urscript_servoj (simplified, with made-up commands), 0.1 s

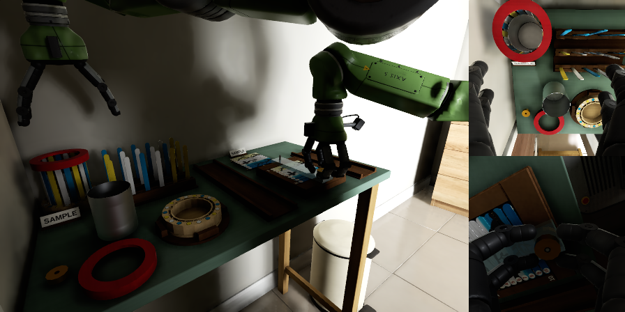R joints -35 -28 45 94 125 142 2, 328 -25 35, -1 0 -100, -93 37 1, 19, tips 19 -17 130, 18 17 131, -18 17 131, -18 -17 131. L joints 31 13 78 21 52 -130 108, 554 457 223, 17 0 -98, 1 -100 0, 126, tips 18 74 146, 18 -74 147, -18 -74 147, -18 74 147. Torso joints 711. Base. Camera -18 440 280, 81 -50 -33, -54 -84 -4
right: servoj([-0.6047, -0.4972, 0.7776, 1.6337, 2.1840, 2.4718, 0.0268])
right: rq_move(217)
right: set_thumb([0.019, -0.017, 0.130])
right: set_index([0.018, 0.017, 0.131])
right: set_middle([-0.018, 0.017, 0.131])
right: set_ring([-0.018, -0.017, 0.131])
left: servoj([0.5432, 0.2215, 1.3660, 0.3650, 0.9087, -2.2621, 1.8793])
left: rq_move(0)
left: set_thumb([0.018, 0.074, 0.146])
left: set_index([0.018, -0.074, 0.147])
left: set_middle([-0.018, -0.074, 0.147])
left: set_ring([-0.018, 0.074, 0.147])
set_torso([0.711])
set_base([0.000, 0.000, 0.0000])

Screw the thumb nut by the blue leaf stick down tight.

right: servoj([-0.6083, -0.5478, 0.8649, 1.5724, 2.2178, 2.4194, -0.4739])
right: set_thumb([0.019, -0.018, 0.131])
right: set_index([0.018, 0.018, 0.130])
right: set_middle([-0.018, 0.018, 0.131])
left: set_thumb([0.018, 0.073, 0.147])
set_base([0.000, 0.000, 0.0001])
